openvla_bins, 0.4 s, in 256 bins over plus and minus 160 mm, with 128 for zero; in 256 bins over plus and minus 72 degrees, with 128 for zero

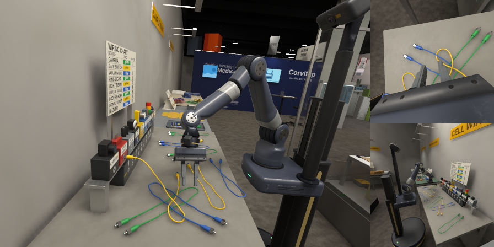R 15 205 646, -2 97 -24, -98 -6 -18, 30. Base. Camera 474, 9 -96 -26

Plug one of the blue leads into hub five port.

184 165 112 133 71 113 71 128 128 128
